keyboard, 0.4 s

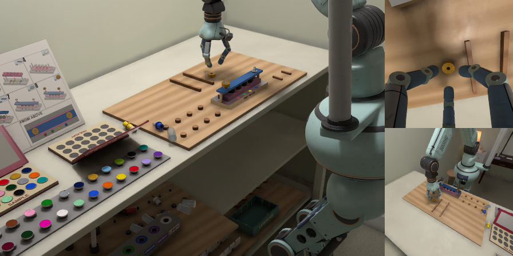R 63 702 1704, 0 100 -1, -99 0 -10, 37, tips 0 -27 147, 23 13 146, -23 13 147. Base. Camera 779, -1 50 87, 100 1 0

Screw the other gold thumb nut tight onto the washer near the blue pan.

> a1 f5 w4 q1
